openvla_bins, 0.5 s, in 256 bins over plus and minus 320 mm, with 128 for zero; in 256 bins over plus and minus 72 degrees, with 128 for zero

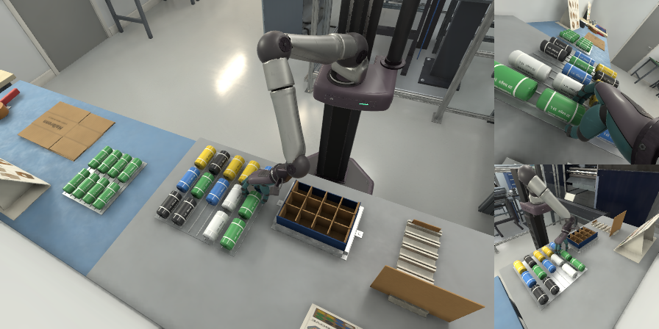R 28 118 1086, -10 72 69, -88 -38 27, 52, tips 15 13 124, 24 80 126, 7 80 125, -10 40 66, -21 39 60. Base. Camera 955, -11 -62 -78

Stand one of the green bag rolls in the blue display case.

128 128 128 128 128 128 77 128 131 128 128 126 128 128 126 128 128 128 128 128 128 128 128 128 128
